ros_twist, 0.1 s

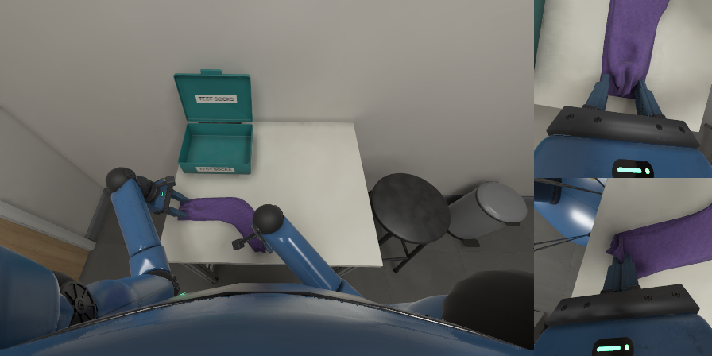R 309 2 818, 3 2 -100, 80 60 4, 6. L 429 292 820, 2 -50 -87, -100 -3 0, 46. Base. Head 0 60. Camera 96 0 1599, 50 0 -87, 0 -100 0

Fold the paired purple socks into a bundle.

right_twist: {linear: {x: 0.062, y: 0.046, z: 0.109}, angular: {x: -0.04, y: -0.02, z: 0.28}}
right_gripper: {position: 0.007}
left_twist: {linear: {x: 0.000, y: 0.000, z: -0.004}, angular: {x: 0.00, y: 0.00, z: 0.00}}
left_gripper: {position: 0.046}
cmd_vel: {linear: {x: 0.000, y: 0.000}, angular: {z: 0.00}}
head: {pan: 0.00, tilt: 0.00}
